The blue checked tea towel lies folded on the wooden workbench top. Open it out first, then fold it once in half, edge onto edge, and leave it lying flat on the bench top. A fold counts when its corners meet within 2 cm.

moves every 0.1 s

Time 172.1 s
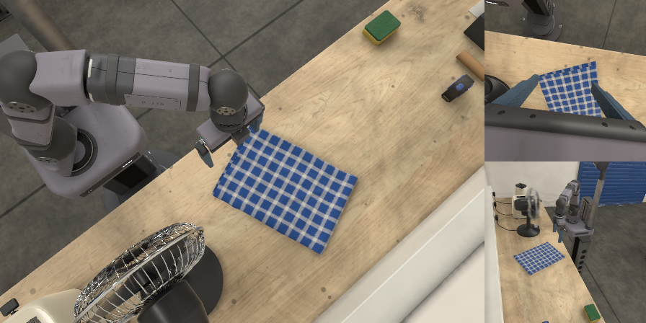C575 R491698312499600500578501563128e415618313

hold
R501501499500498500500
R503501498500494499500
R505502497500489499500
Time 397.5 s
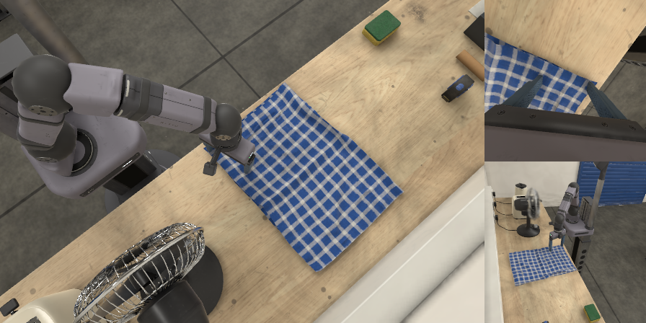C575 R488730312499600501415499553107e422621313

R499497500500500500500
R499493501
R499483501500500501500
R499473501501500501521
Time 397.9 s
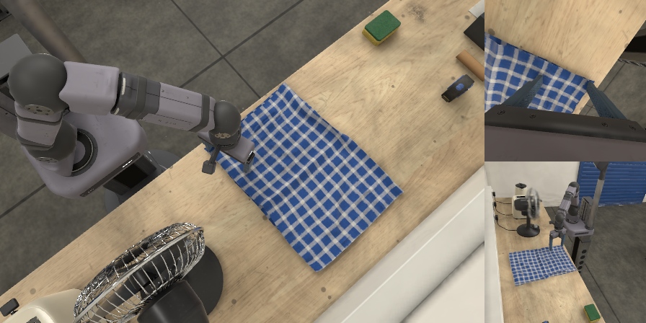C575 R487726312498600501415498553107e420620313

R497464504
R493460509
R488459517
R483461522
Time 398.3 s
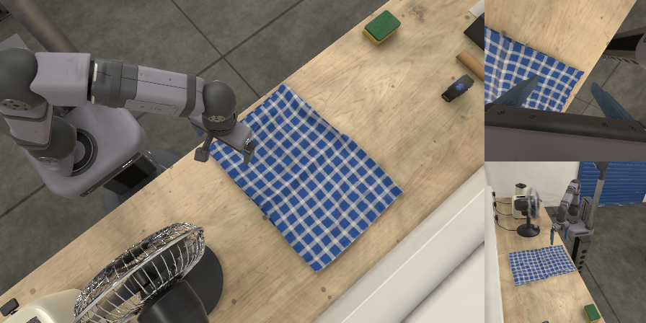C575 R484710316498600501415498553128e412617314

R480464525
R478468526
R480475524
R484482520
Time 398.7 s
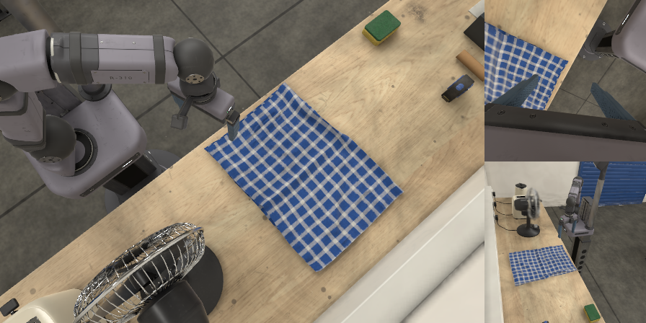C575 R476696327499600501415499553128e402614316

R491491511
hold
hold
hold
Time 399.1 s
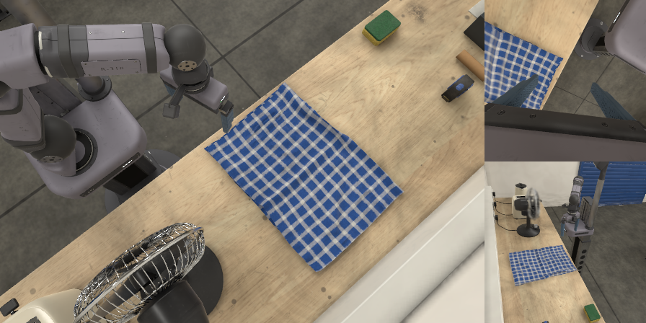C575 R473693330498600501415498553128e400614316

R500500500
hold
hold
hold
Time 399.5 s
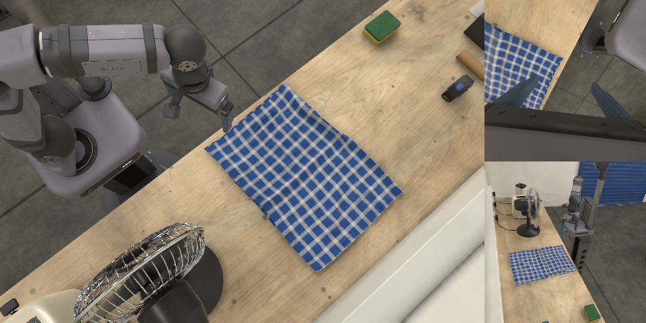C575 R473693330498600501415498553128e400614316

hold
hold
hold
hold
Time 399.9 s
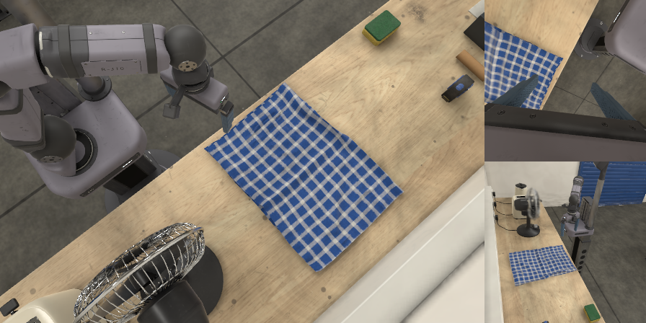C575 R473693330498600501415498553128e400614316

done
